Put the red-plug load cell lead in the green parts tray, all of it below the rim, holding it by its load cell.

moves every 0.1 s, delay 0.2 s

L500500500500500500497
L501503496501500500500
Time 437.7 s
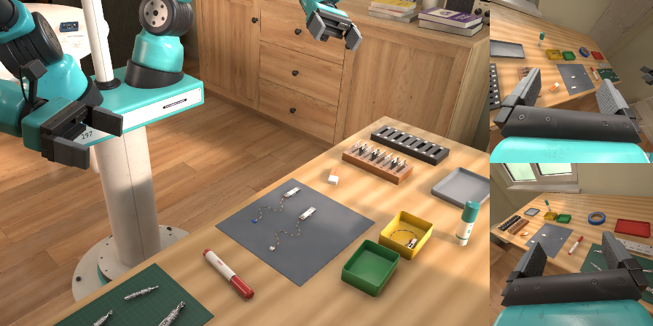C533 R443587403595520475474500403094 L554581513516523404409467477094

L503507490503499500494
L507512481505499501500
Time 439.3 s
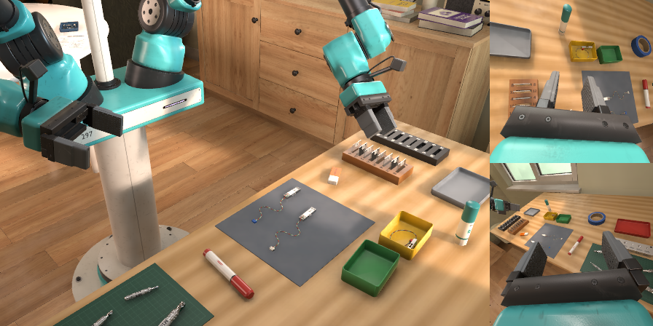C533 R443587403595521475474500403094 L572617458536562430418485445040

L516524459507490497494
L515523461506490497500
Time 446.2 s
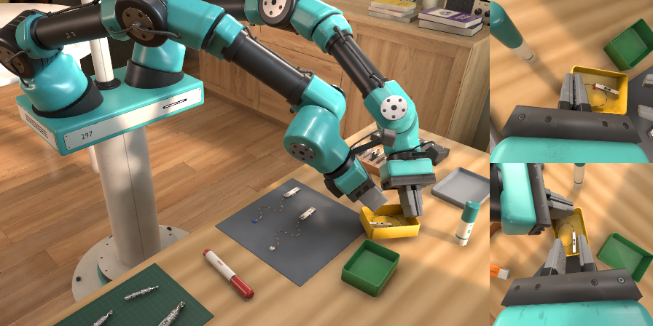C533 R563633423571570495503490401024 L583645425507568427401499489002

R512517497500503500497
R510517498
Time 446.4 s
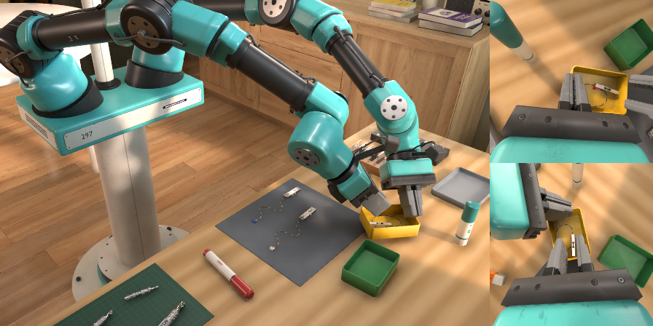C533 R566637422571570494501490401019 L583645425507568427401499489002

R507514499
R506512500
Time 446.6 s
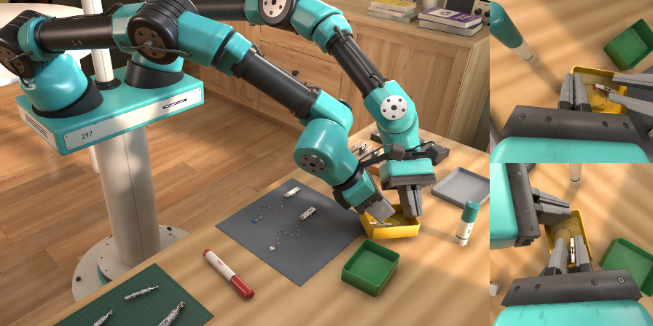C533 R568641422570571493500490400016 L583645425507568427401499489002

R505511501
R503507501
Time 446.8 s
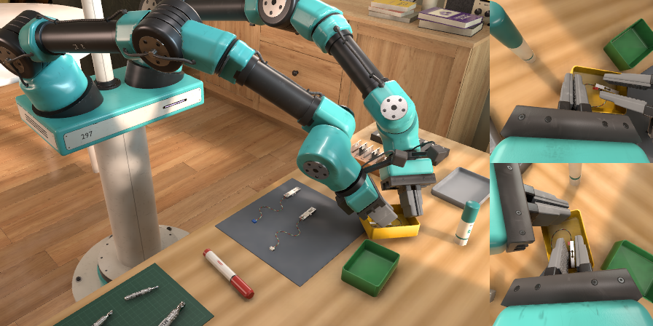C533 R570644422570571493499490400016 L583645425507568427401499489002

hold
hold
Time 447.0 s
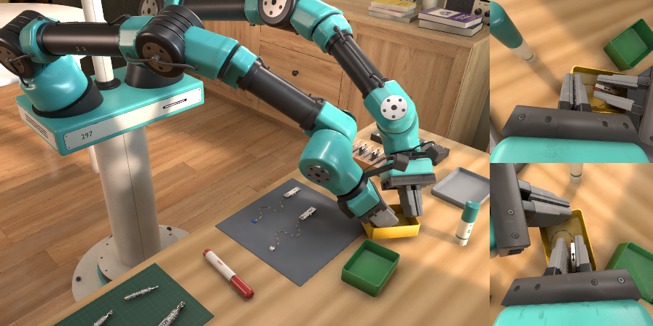C533 R571646422570571493500490400016 L583645425507568427401499489002

R499500500500500500496
hold
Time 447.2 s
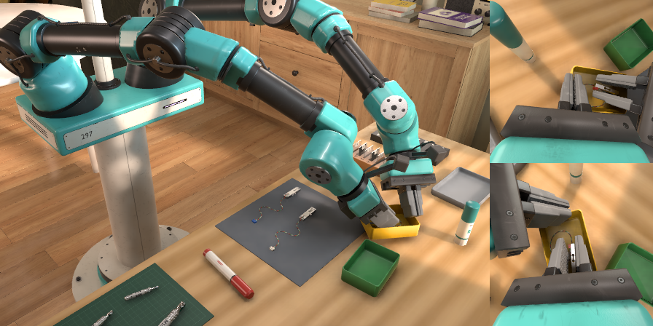C533 R571646422570571493499490400016 L583645425507568427401499489002

R500500500500500500496
R500500500500500500497
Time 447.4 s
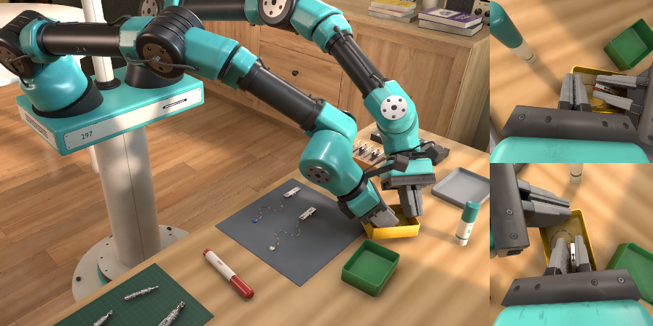C533 R571646422570571493499490400012 L583645425507568427401499489002

hold
R500500500500500500497
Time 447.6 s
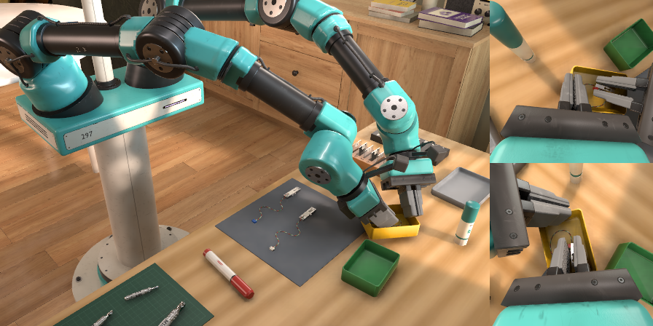C533 R571646422570571493499490400008 L583645425507568427401499489002

hold
hold
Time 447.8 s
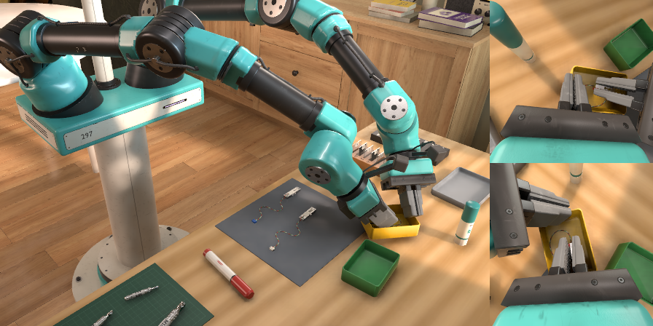C533 R571646422570571493499490400006 L583645425507568427401499489002

hold
hold
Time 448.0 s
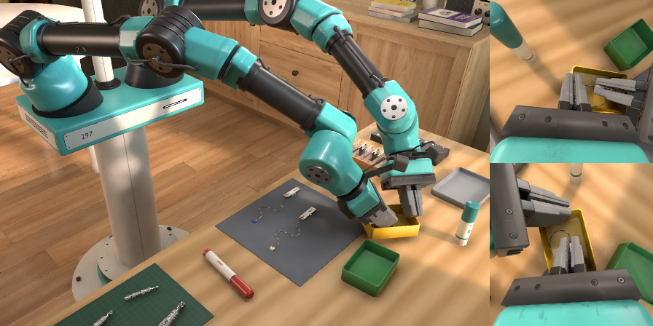C533 R571646422570571493499490400005 L583645425507568427401499489002

R500493500500500500505
R500485500
R499476499
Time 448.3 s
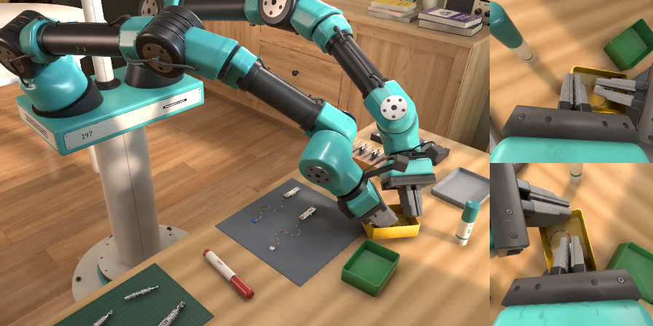C533 R571646422570571493499490400005 L583645425507568427401499489002

R496472499500499500500
R490465498498496500500
